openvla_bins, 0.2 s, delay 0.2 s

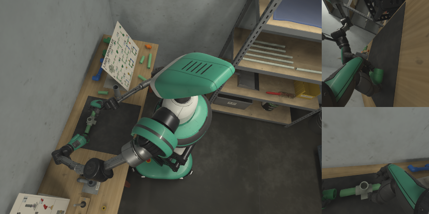R -449 43 1294, -42 65 64, -74 -65 17, 31, tips 15 15 124, 15 79 125, 7 44 74, -10 40 66, -22 39 59. L -498 211 1273, -16 -9 98, -82 57 -8, 24, tips 14 -20 124, 15 -73 125, 6 -45 63, -10 -42 56, -22 -42 51. Base. Camera 1305, 7 -42 -90

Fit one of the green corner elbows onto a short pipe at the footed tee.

128 128 128 128 128 128 82 128 128 128 128 128 128 128 128 128 128 128 128 128 128 128 128 128 128 128 128 128 22 128 128 128 128 128 128 128 128 128 128 128 128 128 128 128 128 128 128
